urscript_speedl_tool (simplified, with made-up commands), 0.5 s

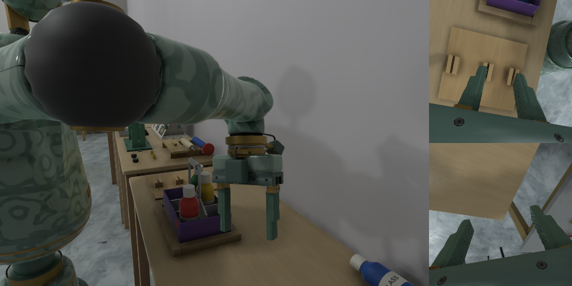R 57 249 392, 2 95 -30, 82 -19 -54, 76. L -158 193 985, 15 91 -38, -93 -1 -38, 36. Base. Camera 438, 0 26 97, 100 -1 0

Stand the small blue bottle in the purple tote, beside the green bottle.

right: speedl(in_tool([0.000, 0.000, 0.000, 0.00, 0.00, 0.00]), a=5)
right: rq_move(80)
left: speedl(in_tool([0.000, 0.000, 0.000, 0.00, 0.00, 0.00]), a=5)
left: rq_move(171)
set_base([-0.001, -0.064, 0.243])
